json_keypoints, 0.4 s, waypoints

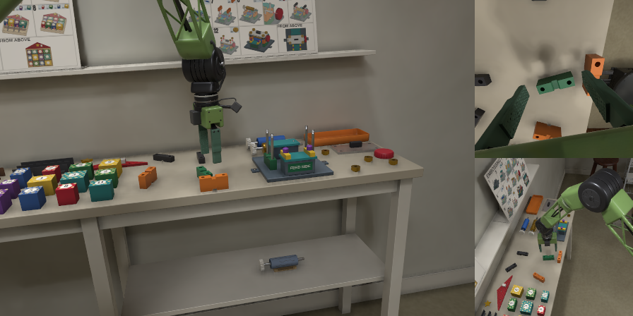R 912 70 72, 0 0 -100, -69 -73 0, 85. Base. Camera 50 -381 382, 87 38 -32, 38 -92 -5
{"arm": {"points": [912.1, 69.4, 191.7, 948.3, 107.7, 71.7, 875.7, 31.3, 71.7]}, "base": [0.0, 0.0, 0.000]}

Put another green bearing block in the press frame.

{"arm": {"points": [897.7, 86.7, 175.0, 932.6, 126.2, 55.1, 862.7, 47.3, 55.0]}, "base": [0.0, 0.1, 0.000]}
